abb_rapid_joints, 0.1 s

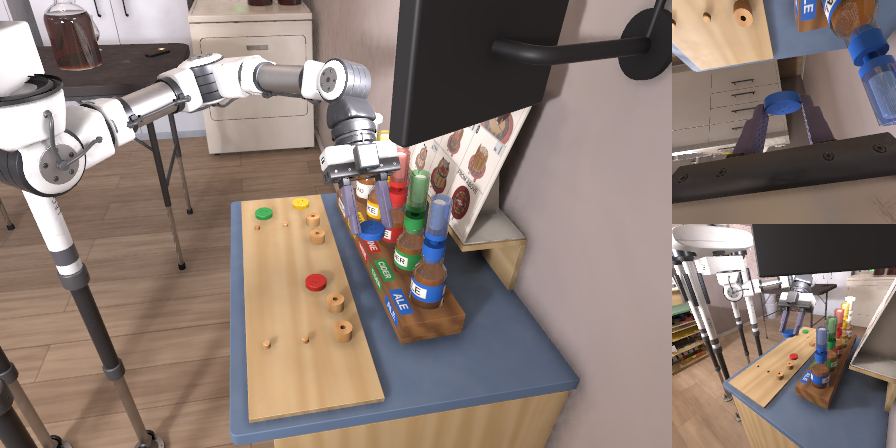R joints -62 94 79 108 64 64 30, 747 -74 218, 17 -62 -77, 96 27 -1, 40. Torso joints 616. Base. Camera 674 -652 606, 3 83 -56, 100 -3 1
MoveAbsJ [-61.6,93.5,78.9,107.5,63.8,64.2,30.2], vmax, fine, tool0;
g_MoveTo 39.8;
Set_torso [616.0];
Set_base [0.0,0.0,0.0];

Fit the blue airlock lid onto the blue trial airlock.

MoveAbsJ [-57.2,95.2,75.7,97.2,59.5,70.7,36.5], vmax, fine, tool0;
g_MoveTo 36.0;
